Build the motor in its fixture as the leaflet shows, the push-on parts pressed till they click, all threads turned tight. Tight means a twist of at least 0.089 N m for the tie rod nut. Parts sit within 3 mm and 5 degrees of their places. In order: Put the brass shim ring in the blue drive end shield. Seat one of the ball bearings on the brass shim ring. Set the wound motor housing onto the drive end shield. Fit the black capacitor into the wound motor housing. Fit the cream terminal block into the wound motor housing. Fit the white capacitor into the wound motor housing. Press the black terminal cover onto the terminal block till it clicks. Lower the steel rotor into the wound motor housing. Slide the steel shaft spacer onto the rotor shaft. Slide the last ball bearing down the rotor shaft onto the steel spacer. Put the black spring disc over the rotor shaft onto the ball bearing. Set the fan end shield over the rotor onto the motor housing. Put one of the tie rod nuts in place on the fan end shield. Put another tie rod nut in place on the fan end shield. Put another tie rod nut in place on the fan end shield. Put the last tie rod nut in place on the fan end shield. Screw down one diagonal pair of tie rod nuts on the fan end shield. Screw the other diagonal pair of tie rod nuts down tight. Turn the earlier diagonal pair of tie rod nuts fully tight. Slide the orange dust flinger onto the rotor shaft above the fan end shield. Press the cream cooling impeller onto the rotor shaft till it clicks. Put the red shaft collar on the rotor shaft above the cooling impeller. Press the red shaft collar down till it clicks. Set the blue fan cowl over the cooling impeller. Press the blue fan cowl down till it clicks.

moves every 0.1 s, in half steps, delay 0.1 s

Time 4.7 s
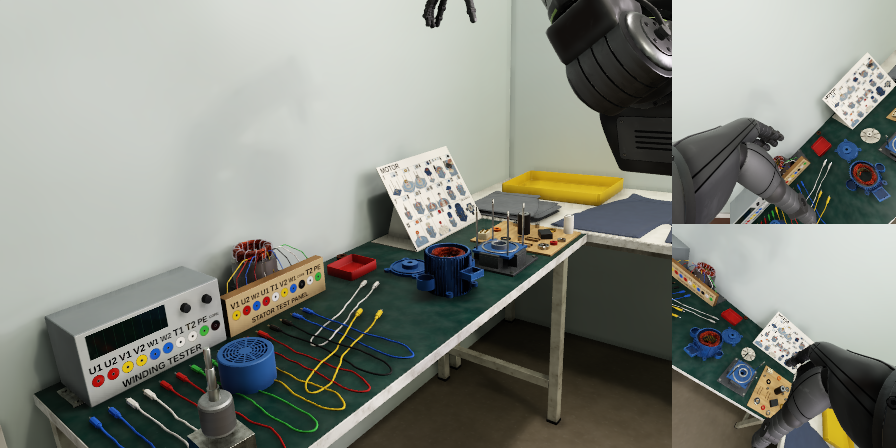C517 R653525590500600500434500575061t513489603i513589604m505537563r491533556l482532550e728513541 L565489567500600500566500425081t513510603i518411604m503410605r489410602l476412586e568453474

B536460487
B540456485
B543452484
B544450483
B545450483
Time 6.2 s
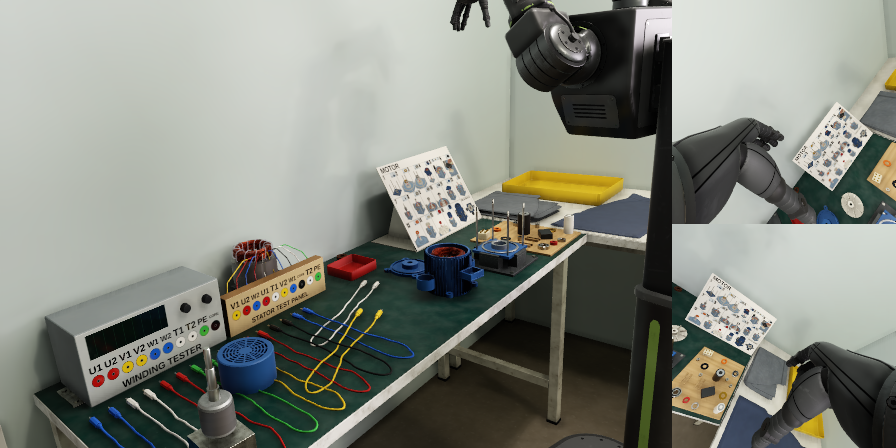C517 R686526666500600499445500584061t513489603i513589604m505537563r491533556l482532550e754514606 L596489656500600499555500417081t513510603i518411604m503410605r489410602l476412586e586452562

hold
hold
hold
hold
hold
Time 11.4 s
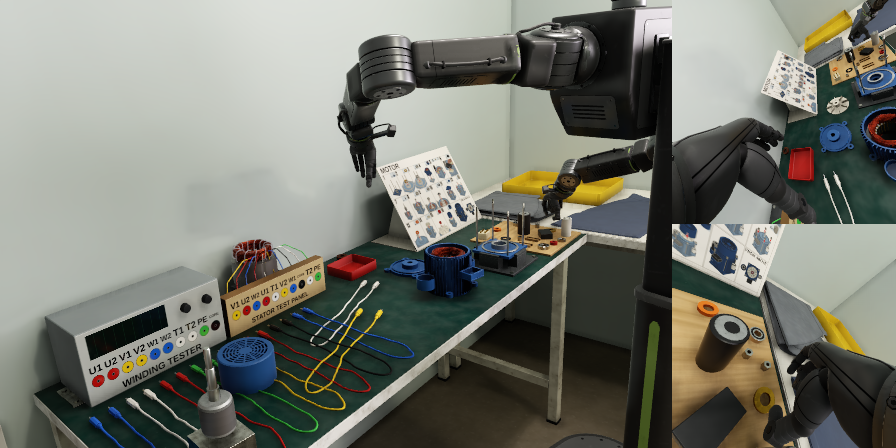C517 R665645688500600504491496600029t513511591i513568592m505537562r492534556l482533550e711573609 L515577589500600500487500401081t513510603i518411604m503410605r489410602l476412586e522508497

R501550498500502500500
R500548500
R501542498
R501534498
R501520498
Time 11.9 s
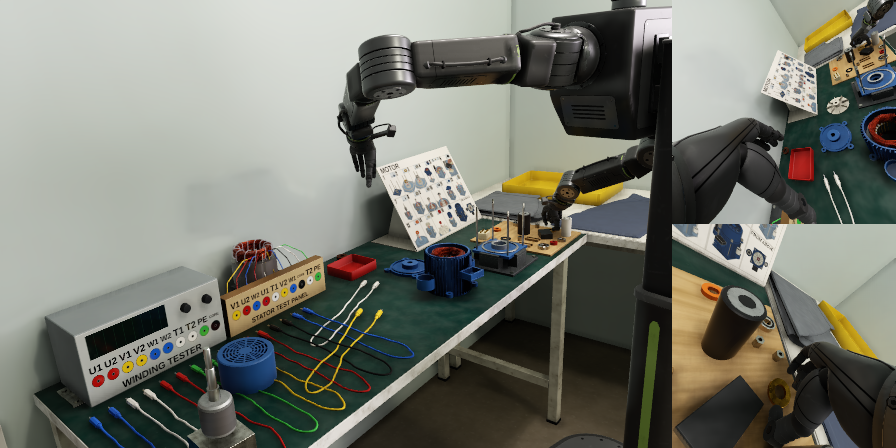C517 R665655689500600503492497600029t513511591i513568592m505537562r492534556l482533550e705575609 L515577589500600500487500401081t513510603i518411604m503410605r489410602l476412586e522508497

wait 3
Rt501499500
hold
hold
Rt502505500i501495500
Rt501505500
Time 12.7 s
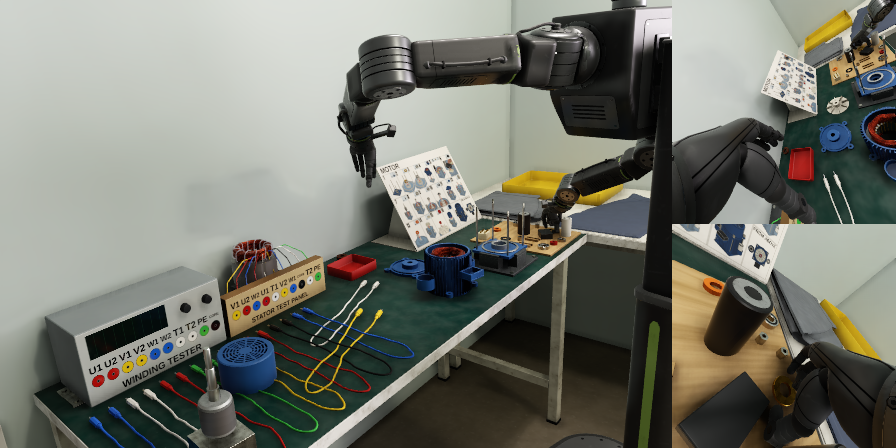C517 R665656688500600503492497600029t512511590i513568592m505537562r492534556l482533550e703575609 L515577589500600500487501401081t513510603i518411604m503410605r489410602l476412586e522508497

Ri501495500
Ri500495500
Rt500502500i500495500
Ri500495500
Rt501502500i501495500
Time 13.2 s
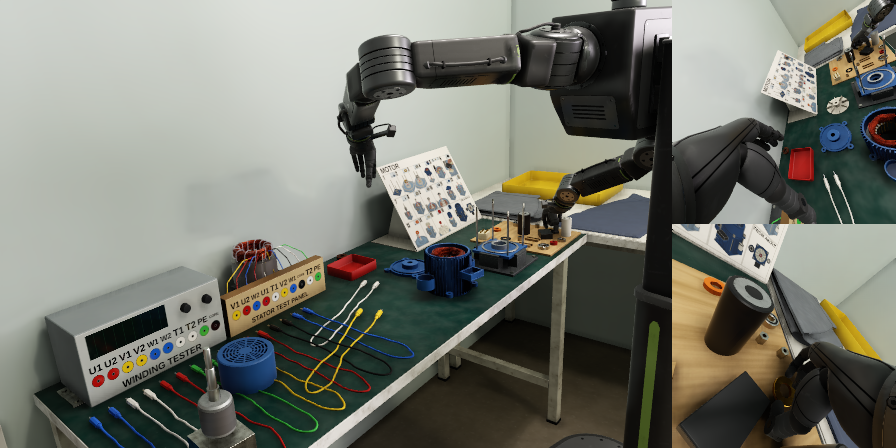C517 R665656688500600503492497600020t513516590i514560592m505537562r492534556l482533550e703575609 L515577589500600500487500401081t513510603i518411604m503410605r489410602l476412586e522508497

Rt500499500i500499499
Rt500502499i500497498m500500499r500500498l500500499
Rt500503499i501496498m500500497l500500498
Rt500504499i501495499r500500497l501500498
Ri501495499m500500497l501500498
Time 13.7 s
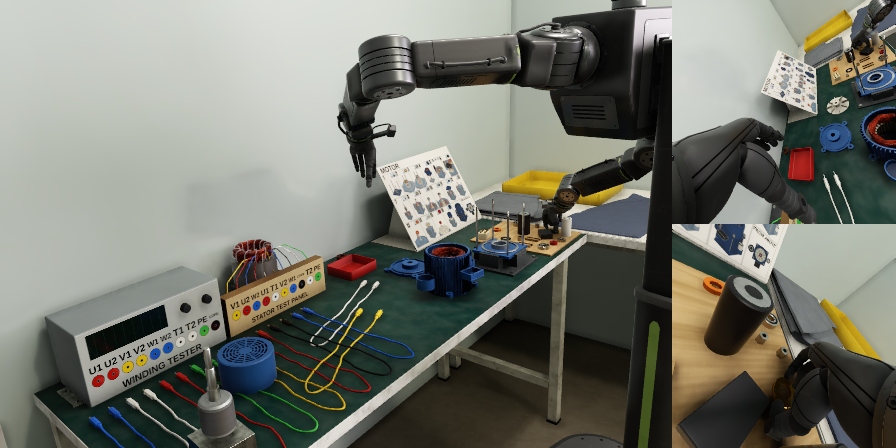C517 R665656688500600503492497600019t514516590i514559591m505537561r492534554l482533549e703575609 L515577589500600500487501401081t513510603i518411604m503410605r489410602l476412586e522508497

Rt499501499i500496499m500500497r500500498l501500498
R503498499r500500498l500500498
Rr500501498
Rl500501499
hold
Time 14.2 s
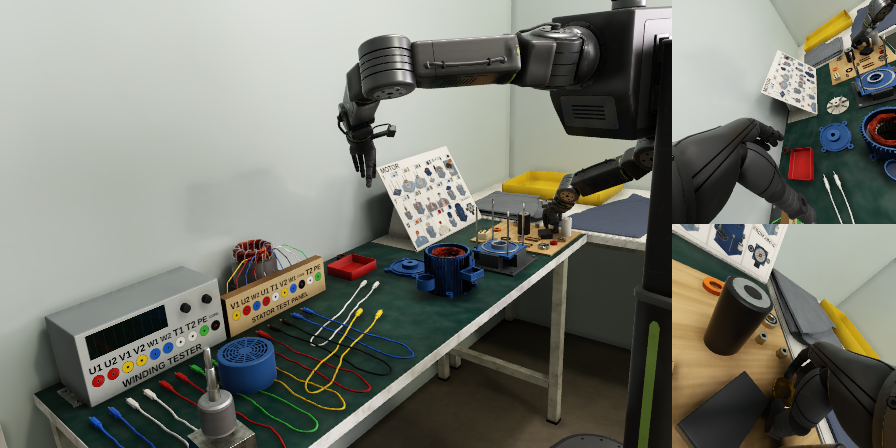C517 R665656688500600503492497600019t513517590i514559592m505537557r492534551l482533546e703575609 L515577589500600500487500401081t513510603i518411604m503410605r489410602l476412586e522508497

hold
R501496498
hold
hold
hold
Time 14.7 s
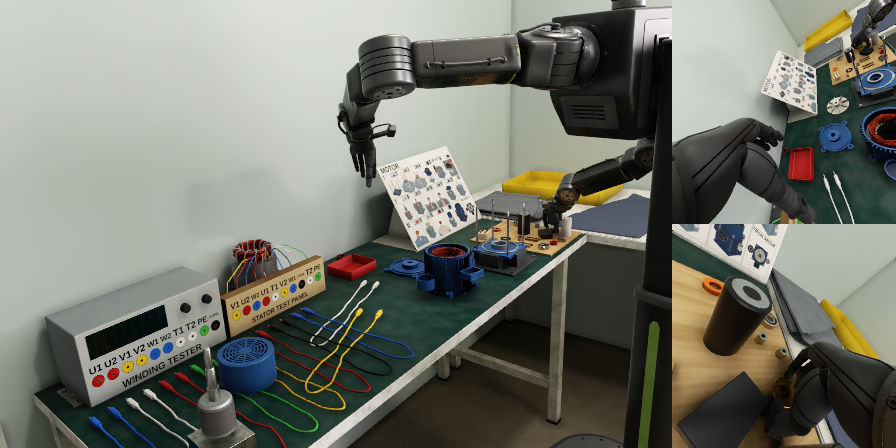C517 R665656688500600503492497600019t513517590i514559592m505537557r492534551l482534546e703575609 L515577589500600500487500401081t513510603i518411604m503410605r489410602l476412586e522508497

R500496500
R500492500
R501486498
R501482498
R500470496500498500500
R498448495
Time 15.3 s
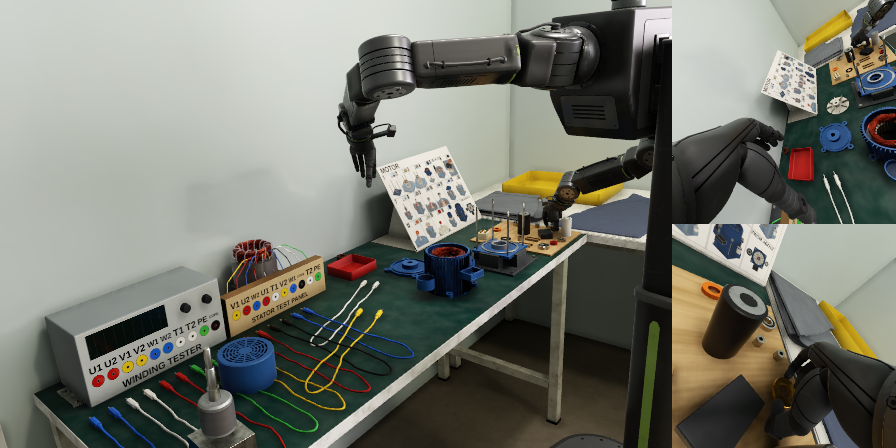C517 R665654688500600503492496600019t513517590i514559592m505537557r492534551l482534546e705575609 L515577589500600500487500401081t513510603i518411604m503410605r489410602l476412586e522508497

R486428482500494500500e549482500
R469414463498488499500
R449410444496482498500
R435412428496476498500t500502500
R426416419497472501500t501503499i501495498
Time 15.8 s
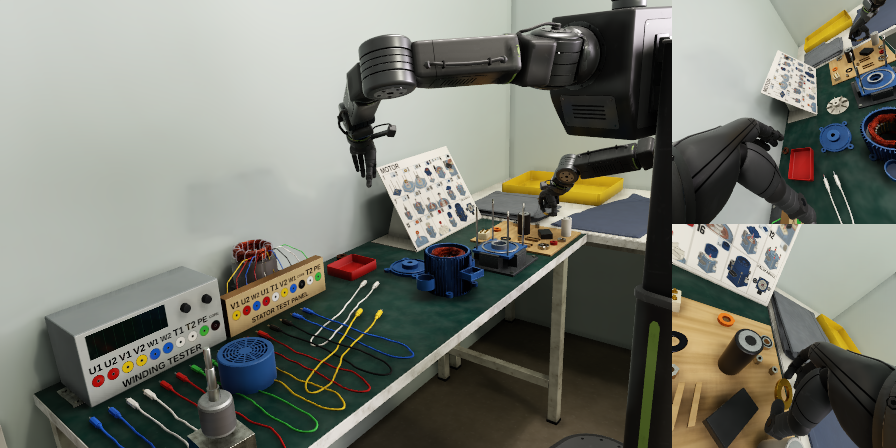C517 R660638682500600503485497599018t513517590i514558592m505537557r492534551l482534546e714572608 L515577589500600500487500401081t513510603i518411604m503410605r489410602l476412586e522508497

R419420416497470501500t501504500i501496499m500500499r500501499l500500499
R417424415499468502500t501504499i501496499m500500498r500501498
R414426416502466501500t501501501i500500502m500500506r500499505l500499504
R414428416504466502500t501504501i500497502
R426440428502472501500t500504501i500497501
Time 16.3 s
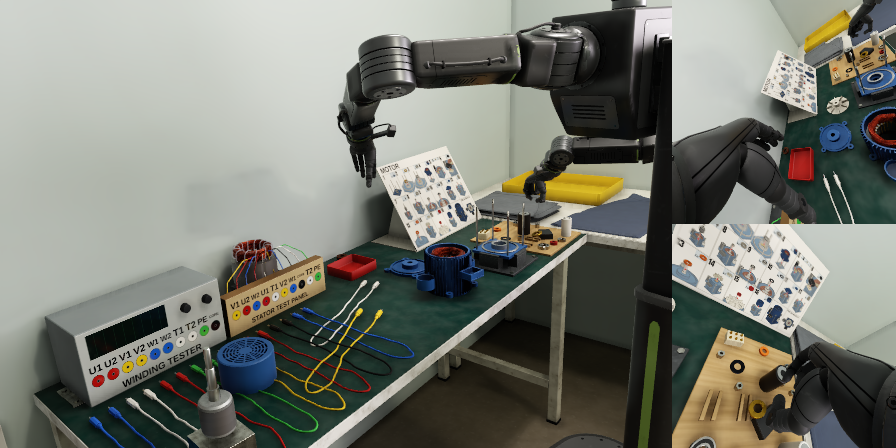C517 R642622665500600503464497593011t514521590i515553591m505536559r492534552l482533547e718571606 L515577589500600500487500401081t513510603i518411604m503410605r489410602l476412586e522508497

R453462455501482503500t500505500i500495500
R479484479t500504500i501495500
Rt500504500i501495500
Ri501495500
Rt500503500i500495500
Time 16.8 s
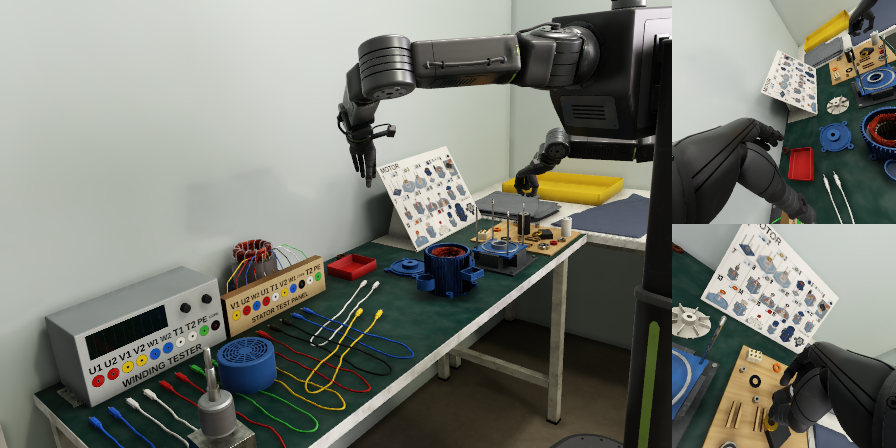C517 R634616657499600504454496589001t515528591i516546592m505537563r492534555l482533550e717572606 L515577589500600500487500401081t513510603i518411604m503410605r489410602l476412586e522508497

Rt500504500
Rt500503500i500499501
Rt500497505i498509508
Rt499482513i496526514
Rt499466513i497539511
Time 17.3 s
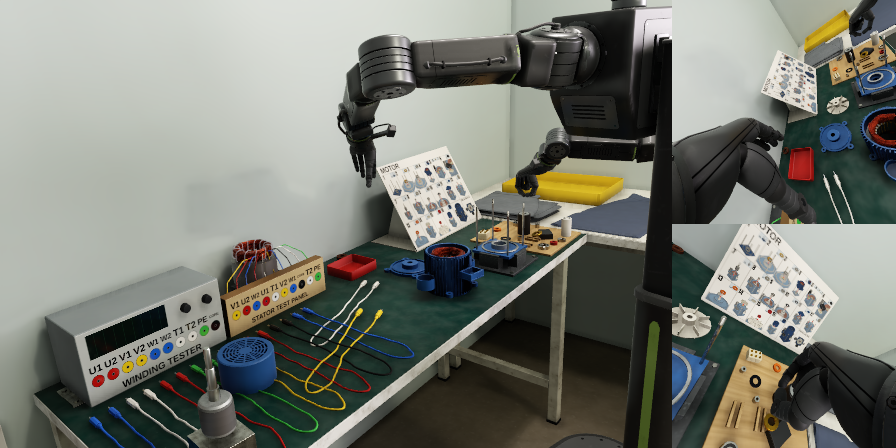C517 R634616657498600504454496589000t515529594i515547597m505537563r492534555l482533550e717572606 L515577589500600500487501401081t513510603i518411604m503410605r489410602l476412586e522508497

Rt499467508i498534504
Rt500475500i501520498
Rt499488498i501509498
hold
hold
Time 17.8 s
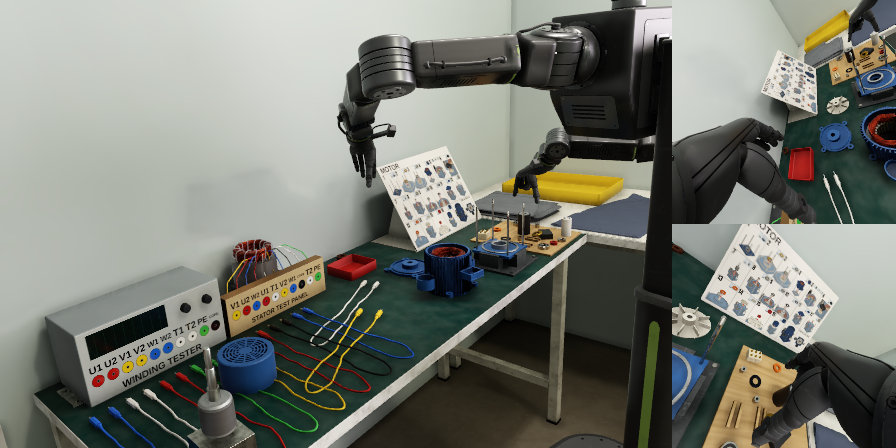C517 R634616657498600504454496589056t514492604i513585605m505537563r492534555l482533550e717572606 L515577589500600500487501401081t513510603i518411604m503410605r489410602l476412586e522508497

Rt500499500
hold
R505500503500506500500t500504501i500495501
R513502511500516500500t500510501i500489501
R522512519499528497500t500513501i500488500
R531532528499536497500
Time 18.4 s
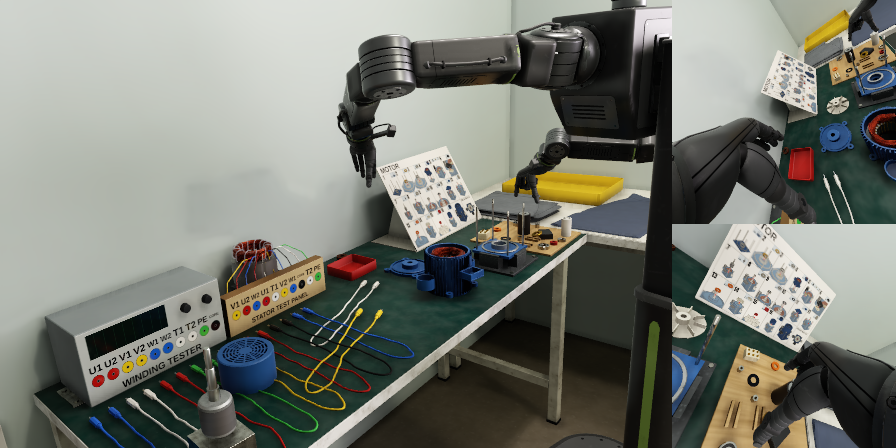C517 R636616659499600504459496591051t513495604i513579606m505537563r492534555l482533550e716572606 L515577589500600500487501401081t513510603i518411604m503410605r489410602l476412586e522508497

R538552536499540497500t500506499i500492499
R543568543500542496500t500505499
R547576545500542496500t500509499i500494500
R545578544500544496500t500504500i500496500m500500499
R541574538500540496500t499499500i499499500
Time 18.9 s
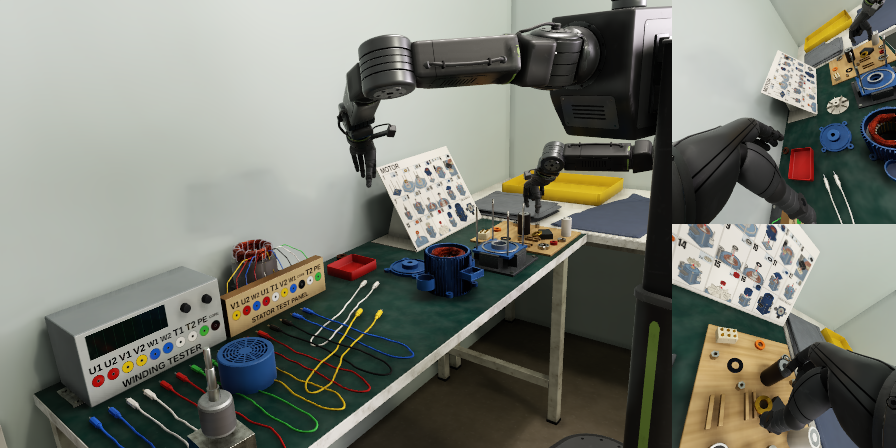C517 R644628667502600502487498599031t513509605i513568605m505537563r492534555l482533550e711576603 L515577589500600500487501401081t513510603i518411604m503410605r489410602l476412586e522508497

R531570528500534496500t499502500i499499500
R521556517501524498500t500504500i500497500
R512534508501514498500t500501500i500499500m500500501
R505514503t500501500
Rt500501500i500501500
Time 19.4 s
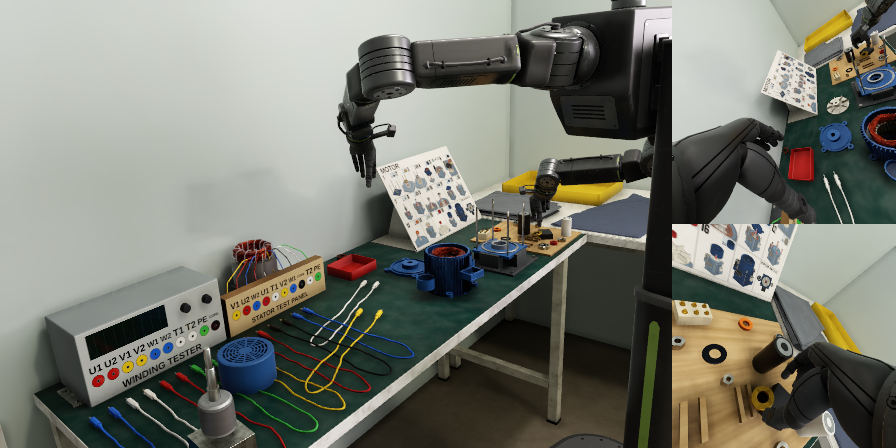C517 R648640672505600501506498600028t513511605i513565605m505537562r492534555l482533550e703579601 L515577589500600500487500401081t513510603i518411604m503410605r489410602l476412586e522508497

Ri500501500
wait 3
R502516501497502501500
R501532503495502502500
R501540503e481500511
R501538503
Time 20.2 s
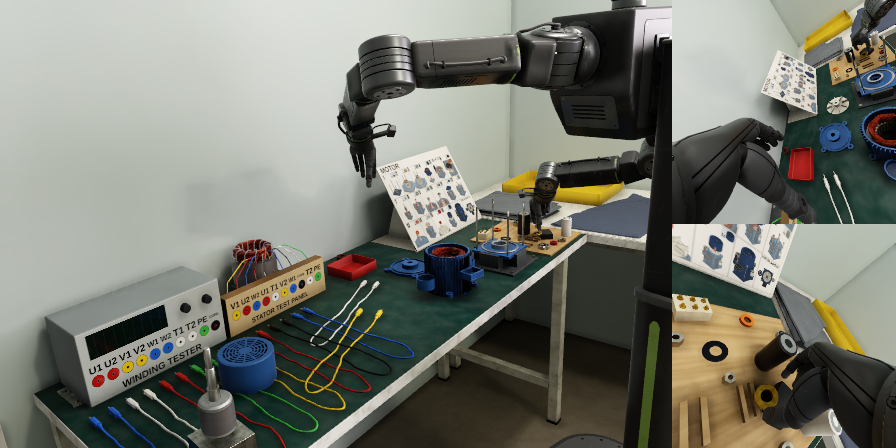C517 R649643672505600500508499600028t513512605i513566605m505537563r492534555l482533550e702580601 L515577589500600500487501401081t513510603i518411604m503410605r489410602l476412586e522508497

R502532501497500501500
R503528499
R504518497
hold
R503502499
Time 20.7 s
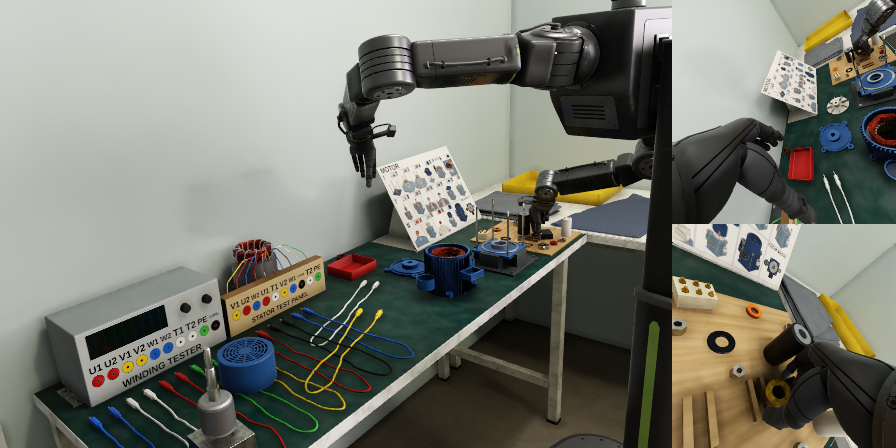C517 R649650672504600498508502600028t513512605i513566605m505537563r492534555l482533550e699580602 L515577589500600500487501401081t513510603i518411604m503410605r489410602l476412586e522508497

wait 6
Rt500505500i500495500
hold
Rt500505500i500495500
Rt500504500i500496500
Rt500504500i500496500
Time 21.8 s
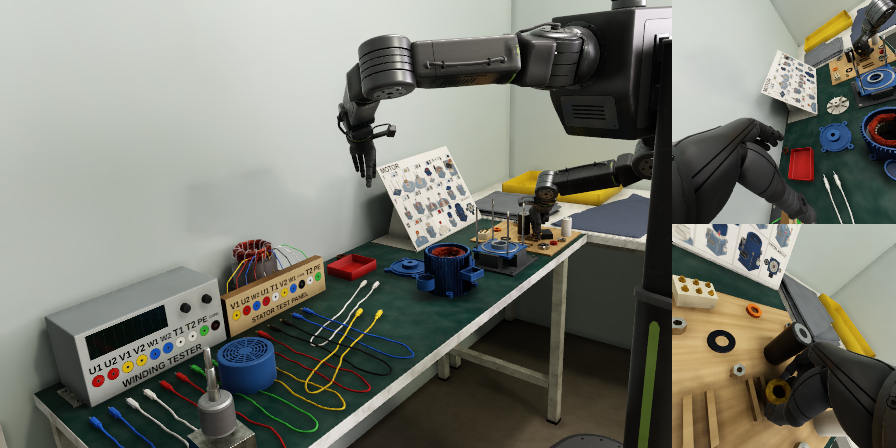C517 R649650673504600498508502600021t513516605i513562605m505537563r492534555l482533550e699580602 L515577589500600500487501401081t513510603i518411604m503410605r489410602l476412586e522508497

Rt500502500i500498500
Rt500507499i501493499m500500498r500500499l500500499
Rt501513497i502487497m500500497r500500497l501500498
R503492499t501515496i502485496
R503478499t501516496i501484496m500500497l501500498
R501456498m500500497r500500498l500500498
R497430496500496500500i502485496r500500498
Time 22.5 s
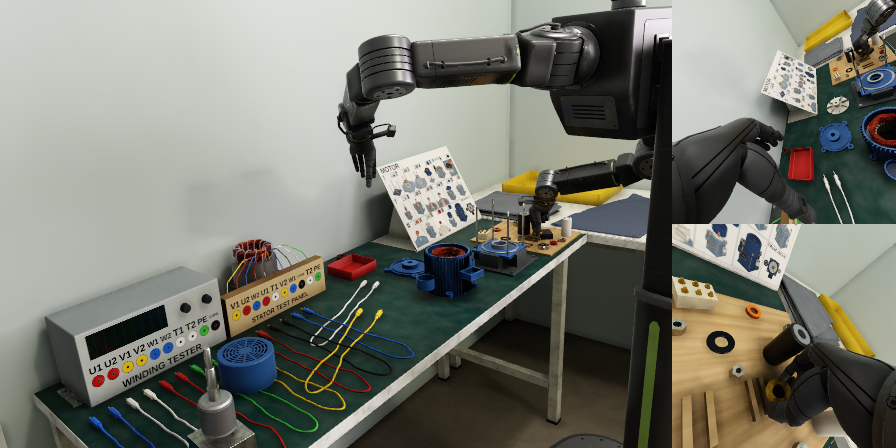C517 R649649673504600498508502600018t513518604i513560605m505537560r492534553l483533548e699580602 L515577589500600500487500401081t513510603i518411604m503410605r489410602l476412586e522508497

R484408488502488501500m500500497r500500498l500500498
R466392474501476503500
R449388459501468503500m500500497r500500498l500501498e530486512
R436392444499460502500
R429398432497456501500
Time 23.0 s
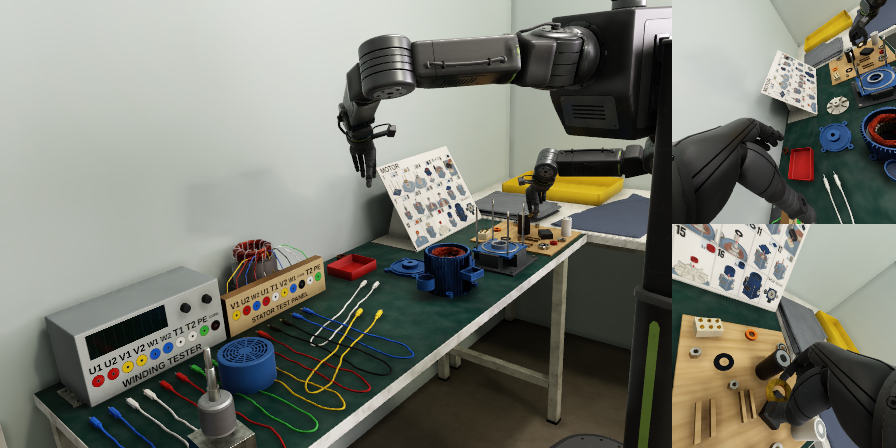C517 R644631669503600500497501600018t513518604i513560605m505537555r492533550l482533545e706578603 L515577589500600500487500401081t513510603i518411604m503410605r489410602l476412586e522508497

R425404426496454503500m500501498r500501498l500501499
R421412419496452503500
R414418416498452504500e493474550
R411428410500452504500e496444589
R411442405500454504500e486430607
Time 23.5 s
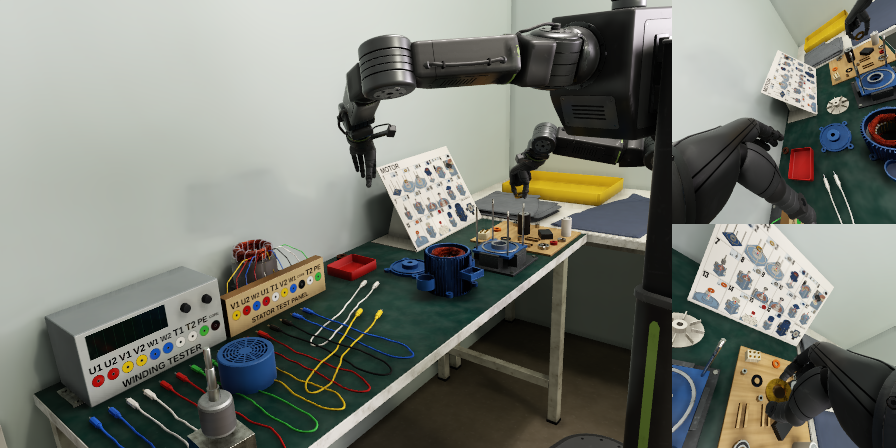C517 R627611654502600499465501594018t512518604i513560605m505538553r492534548l482535543e706576607 L515577589500600500487500401081t513510603i518411604m503410605r489410602l476412586e522508497

R421466406498458504500r499501499l500500499e473446583
R430488410498462504500e461478543
R445514426499470502500e466502510
R464540451499480502500e478514491
R484564474e490516484
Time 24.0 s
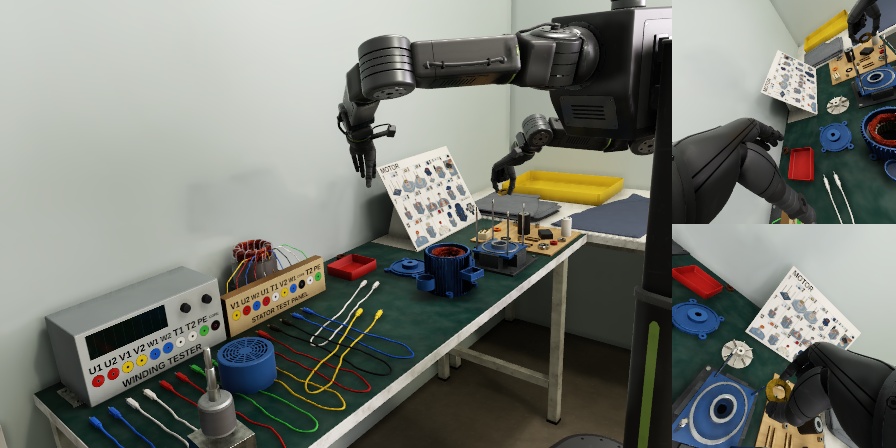C517 R612604637500600501441500581018t512518604i513560605m505538553r491535547l482535543e701568621 L515578589500600500487500401081t513510603i518411604m503410605r489410602l476412586e522508497

R495584491
R501594498
R503598499
R503594499
R504588497
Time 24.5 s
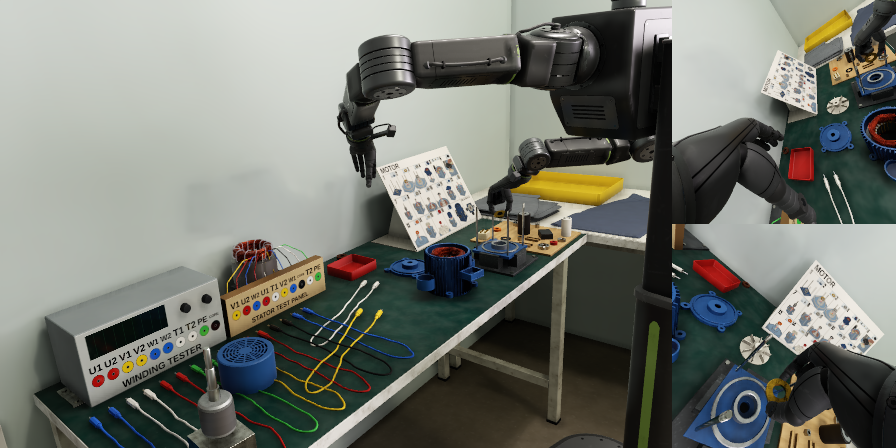C517 R608621632500600500436500577018t512518604i513560605m505538553r491535547l481535542e700572616 L515577589500600500487500401081t513510603i518411604m503410605r489410602l476412586e522508497

R502568496
R503540499
Rt503516496r500501500
R503504499
hold
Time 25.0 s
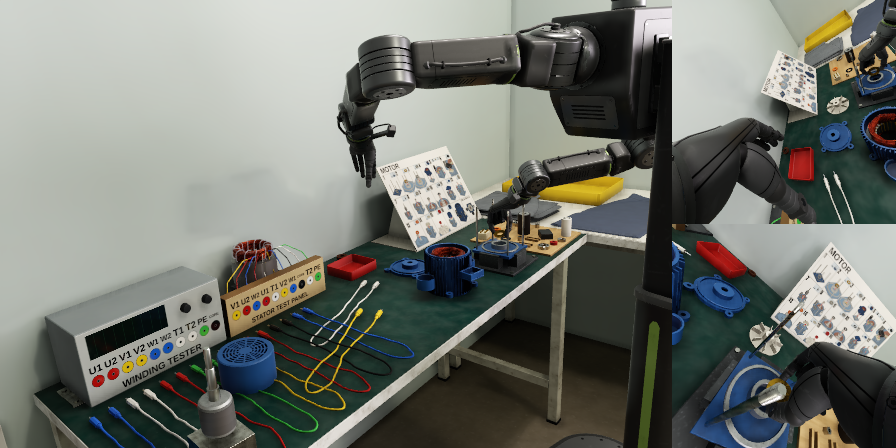C517 R608634632500600500436500577018t513518604i513560605m505538553r491535547l481535542e698575612 L515577589500600501487501401081t513510603i518411604m503410605r489410602l476412586e522508497

hold
Rt500515496
hold
hold
R502512501
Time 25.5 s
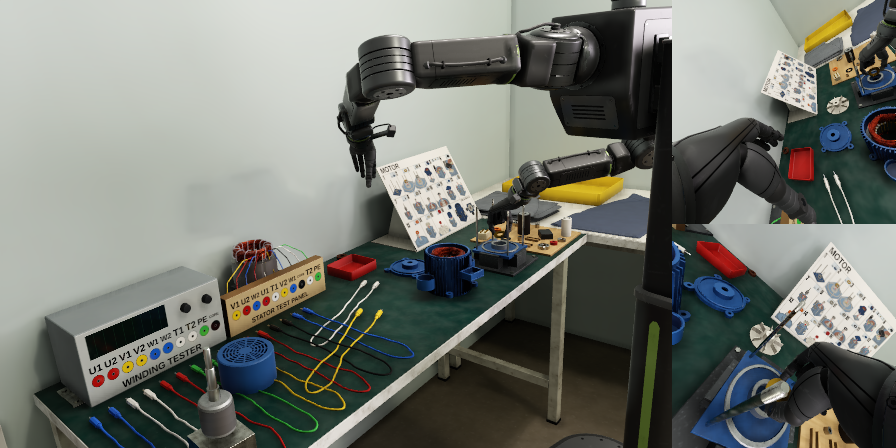C517 R608634632500600500436500577018t514518604i513560605m505538553r491536547l481535542e698575612 L515577589500600500487501401081t513510603i518411604m503410605r489410602l476412586e522508497

R502524501
R503528499
R503524499
hold
R503506499
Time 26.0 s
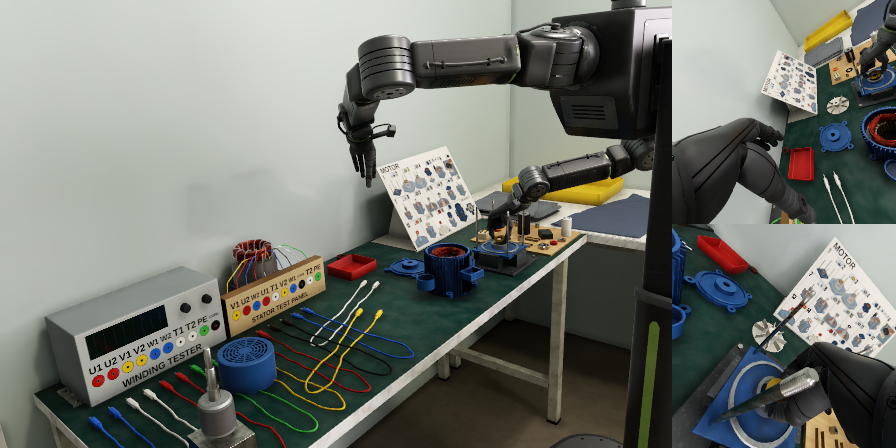C517 R608639632500600500436500577018t513518604i513560605m505538553r491536547l481535542e697576611 L515578589500600500487501401081t513510603i518411604m503410605r489410602l476412586e522508497

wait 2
Rt500512498i501488498
Rt500504499i500496499
Rt500499500i500501500
Rt500499500
Rt500499500i500502500
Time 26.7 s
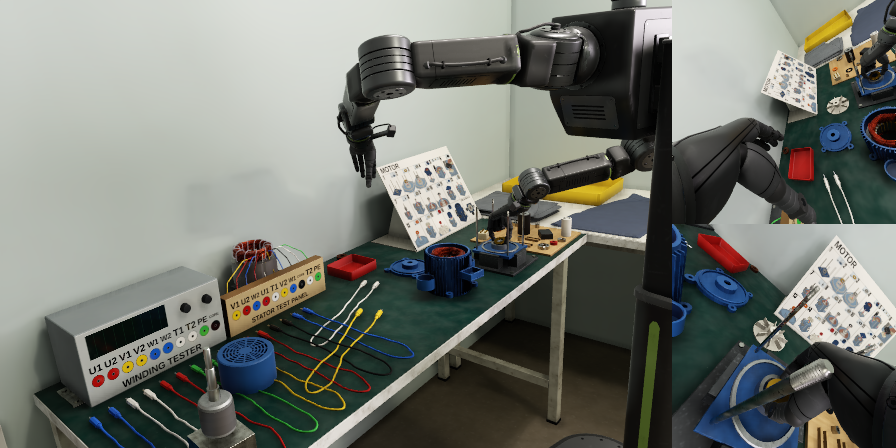C517 R608639632500600500436500577020t513517604i513561605m505538553r491536547l481535542e697576610 L515577589500600501487501401081t513510603i518411604m503410605r489410602l476412586e522508497

Rt500498500i500503500
Rt500497500i500504500
Rm500499502r500500501l500500501
Ri500502500m500499506r500497503l501499504
Rm500499507r500498505l500499503
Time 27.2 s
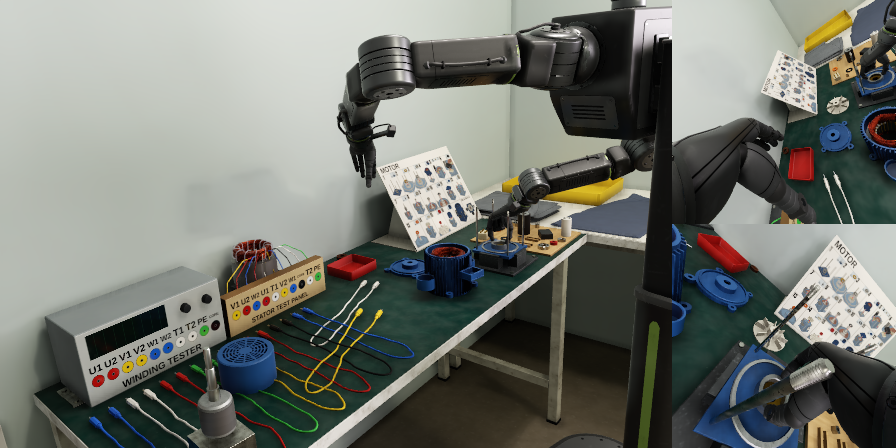C517 R608639632500600500436500577025t513514604i513565605m505538553r491536547l481535543e697576610 L515578589500600500487501401081t513510603i518411604m503410605r489410602l476412586e522508497

R503496499m500499506r500499503l501499505
R503474499m500500504r500500502e505490513
R503450499m500500503r500500502l501499503
R503424499l500499502
R503408499r500500502l500500501
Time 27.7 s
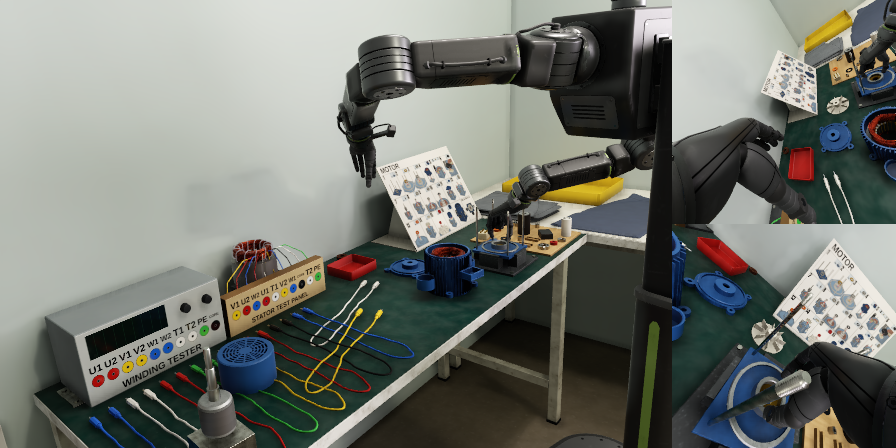C517 R608637632500600500436500577025t513513604i513565605m505536561r491534552l482533548e698575612 L515577589500600501487501401081t513510603i518411604m503410605r489410602l476412586e522508497

R503398499r500500502l500500501
R502396501
R503406499r500500502e501478530
R503422499r500500501
R503450499
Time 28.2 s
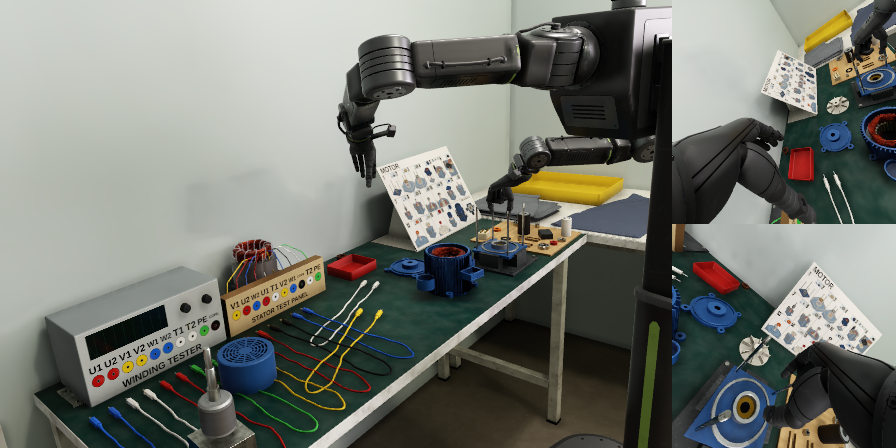C517 R608616632500600500436499577026t513513604i513566605m505536562r491534555l482533550e700571617 L515577589500600500487501401081t513510603i518411604m503410605r489410602l476412586e522508497

hold
hold
R503498499
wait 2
Rt500499500i500502500
Rt500494501i501508501m499501510
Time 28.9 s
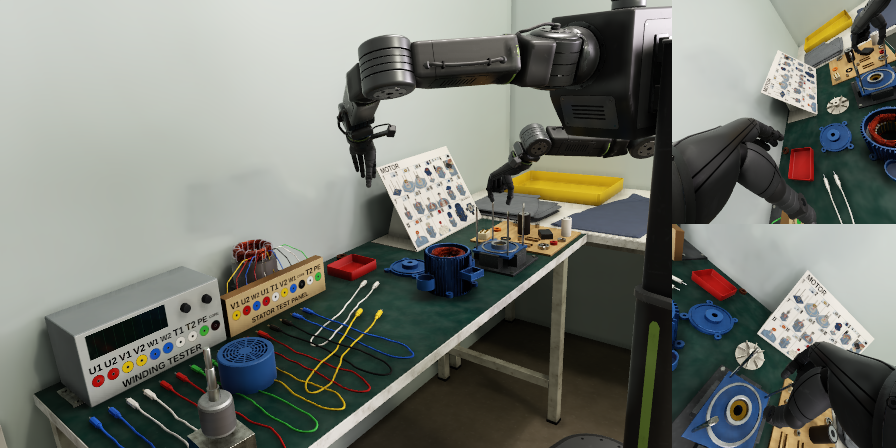C517 R608610632500600500436500577026t513513604i513566605m505536562r491534555l482533550e700569619 L515577589500600501487501401081t513510603i518411604m503410605r489410602l476412586e522508497

Rt500486501i504516501m499508527
Rt500480500i505519500m499532540
Rt500482498i506515498m501552532
Rm501541516
Rm501527502
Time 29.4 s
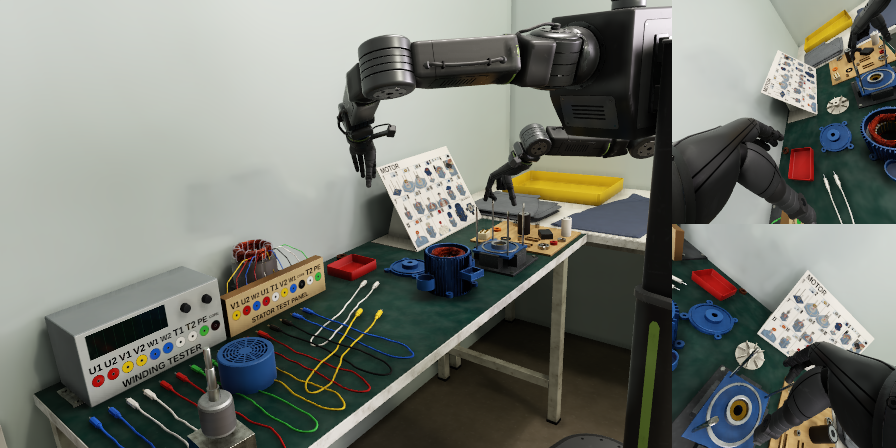C517 R608610632500600500436500577075t513492604i518586605m505573606r491534555l482533550e700569619 L515577589500600500487501401081t513510603i518411604m503410605r489410602l476412586e522508497

Ri501503499
hold
R508488502500494500500t500505501i500495500m500492500
R517470506500484500500t500511501i500488501m500488500
R531460515500472500500t500513501m500488500
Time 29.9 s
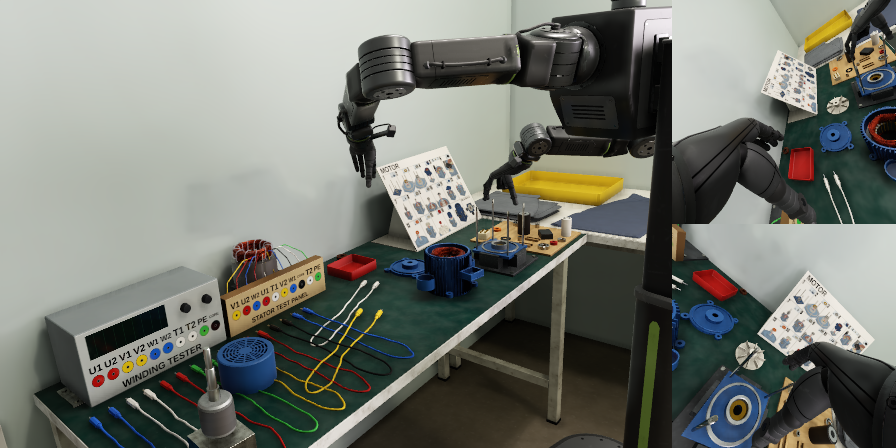C517 R608609632500600500435500576081t513490603i520587605m505588605r491534555l482533550e700569619 L515577589500600500487501401081t513510603i518411604m503410605r489410602l476412586e522508497

R545460522500462500500t500513500i500493499m500488500
R556474527500458500500t500512500i500494499m500489500
R562490528498456499500t500506500i500492499m500495500
R562506528497456501500t500505500i500496500m500496500
R564522529497456501500t500501500i500501500m500499500
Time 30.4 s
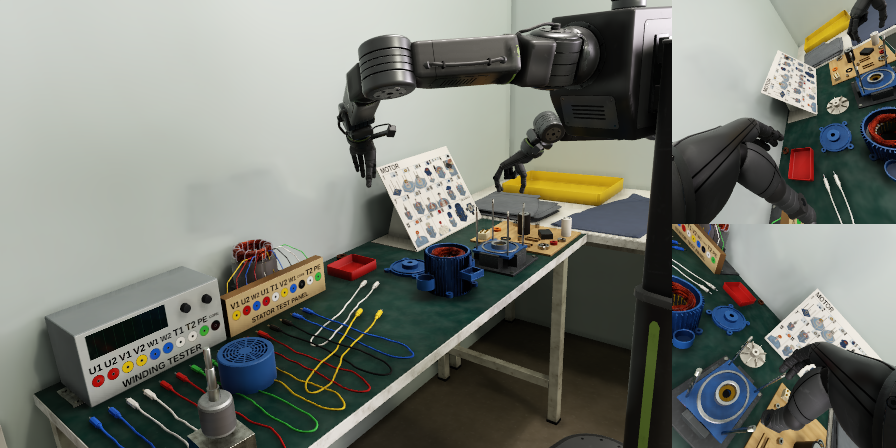C517 R617603637500600500418500557050t513509604i520571605m505570605r491534555l482533550e712559625 L515577589500600501487501401081t513510603i518411604m503410605r489410602l476412586e522508497

R564538529500456500500t500506500i500499500m500496500r500500499
R564550529500456500500t500501500m500499500r500501500
R561558530500456500500t500504500i500497500m500498500r500501500
R561568530499456502500t500498500m500501500r500500501
R559574529499456502500
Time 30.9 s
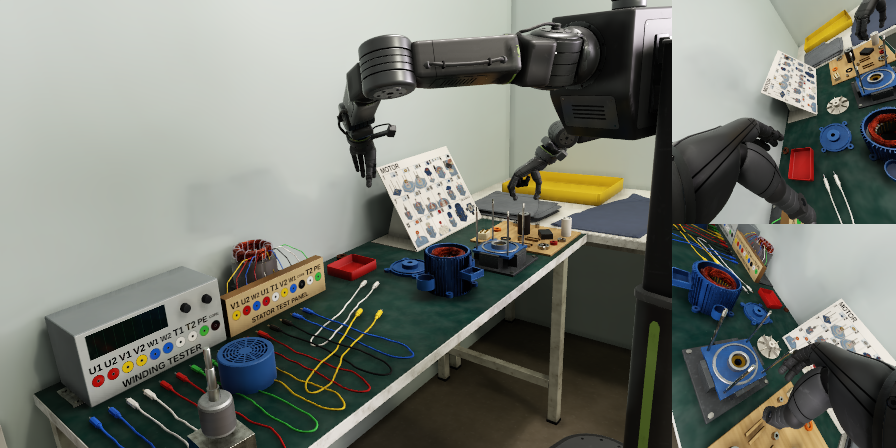C517 R631613643501600499403501524043t513513604i520568605m505567605r492534555l482533550e724548627 L515577589500600500487501401081t513510603i518411604m503410605r489410602l476412586e522508497

R558582526500456500500
R555586525502456501500
R553592519502456501500
R545590513502458501500
R535584506502466501500
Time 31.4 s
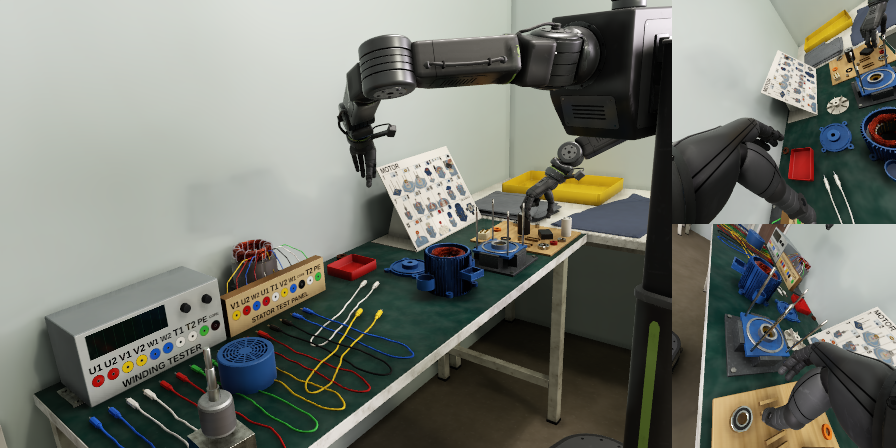C517 R643631649501600499400501493045t513511604i520568605m505568605r492534556l482533550e723547628 L515577589500600500487500401081t513510603i518411604m503410605r489410602l476412586e522508497

R524564501502476501500
R512536499502486501500
R505514498
hold
hold
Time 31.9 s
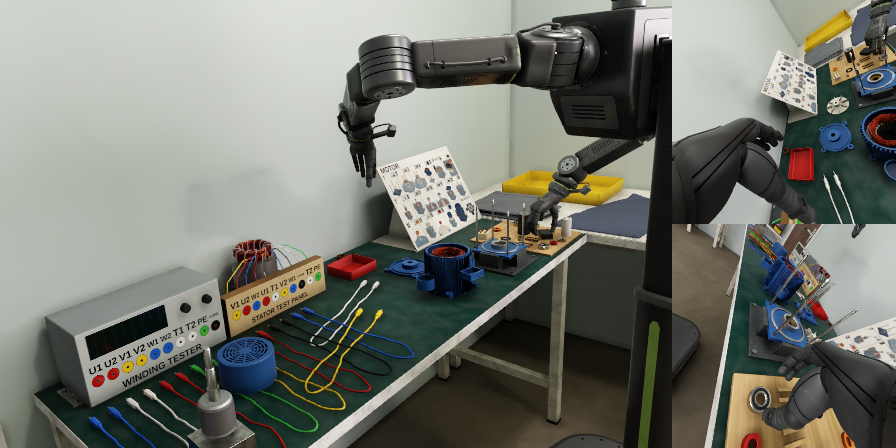C517 R647641650500600500402500479045t513511604i520568605m505568605r492534556l482533550e719553626 L515577589500600500487501401081t513510603i518411604m503410605r489410602l476412586e522508497

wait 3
R501518498
R503536499
R504548497
R505546498
R503538499
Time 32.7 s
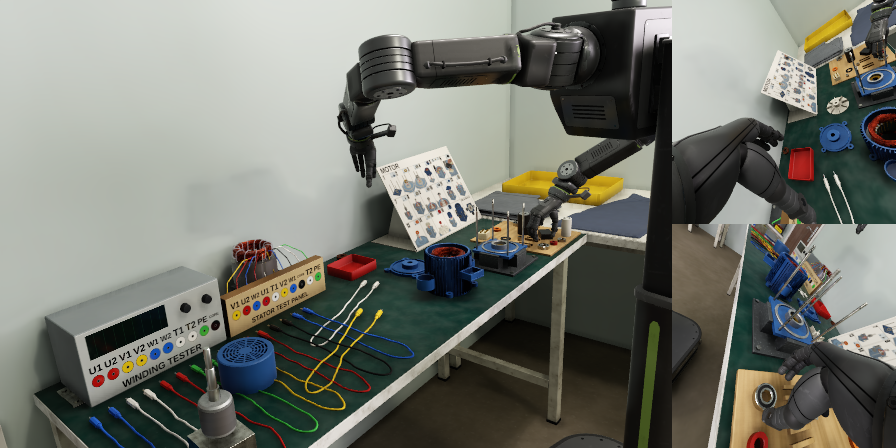C517 R647646650500600500402500478045t513511604i520568605m505568605r492534556l482533550e717556624 L515577589500600500487500401081t513510603i518411604m503410605r489410602l476412586e522508497

R501532498
R501520498
hold
hold
hold
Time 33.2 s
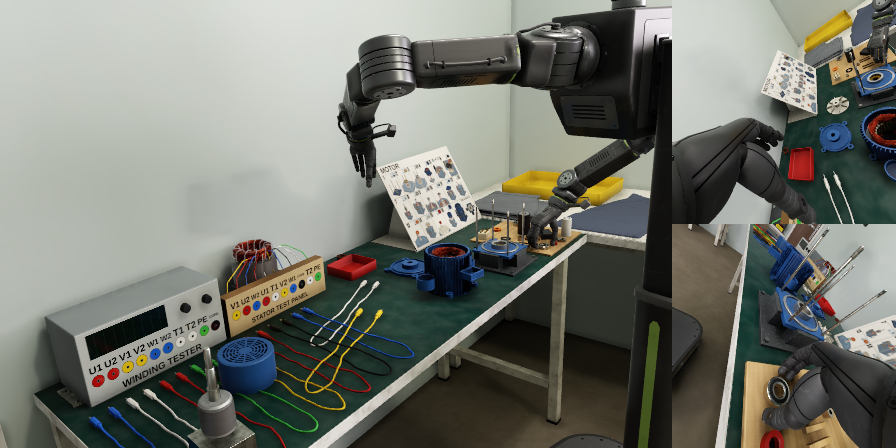C517 R647652650500600500402500479045t513511604i520568605m505568605r492534556l482533550e713561623 L515577589500600500487500401081t513510603i518411604m503410605r489410602l476412586e522508497

Rt500503500i500497500m500497500
Rt500505500i500495500m500495500
Rm500495500
Rt500505500i500495500m500495500
Rt500504500i500495500m500495500
Rt500504500i500495500m500495500
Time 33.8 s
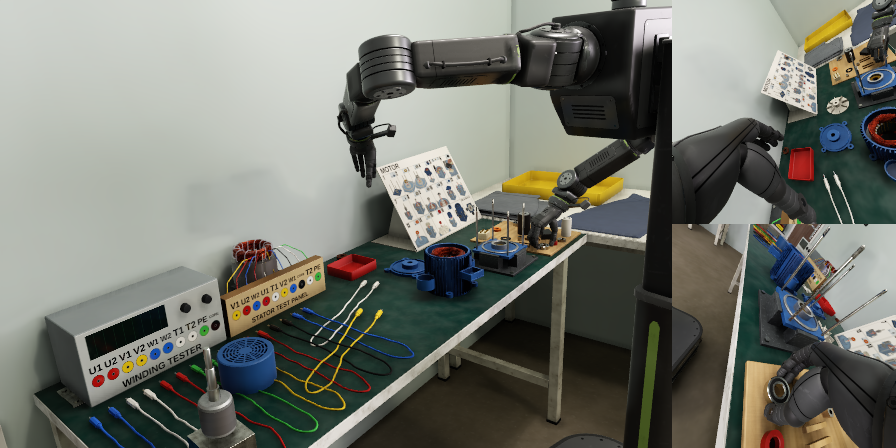C517 R647652650500600500402500479034t513516605i520562605m505562605r492534556l482533550e713561623 L515577589500600500487500401081t513510603i518411604m503410605r489410602l476412586e522508497

Rt500499500i500495500m500497500
Rt500505499i500498499m500498499r500500499
Rt501512498i500496499m500496499r500500498l500500498
Rt501518496i499495498m500495498r500500497l501500498
R501496498t501516497i499494499m500494498
